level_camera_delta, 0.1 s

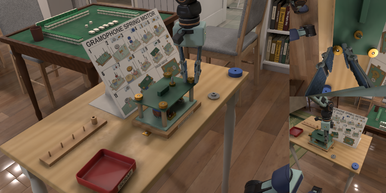R 111 485 884, 1 100 0, -96 1 30, 25. Camera 611, -5 53 85, 100 10 0

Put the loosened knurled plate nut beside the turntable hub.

R499499499499440501492
